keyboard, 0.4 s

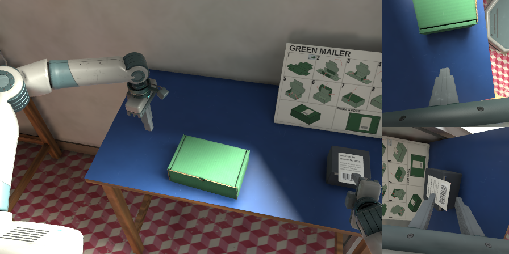R 432 977 568, 20 62 76, -15 79 -60, 46. L -199 933 795, 0 100 0, -35 0 -94, 0. Base. Camera 1080, -5 76 64, 100 6 0

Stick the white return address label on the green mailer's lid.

R> d6 f6 w30 e1 x3 L> f1
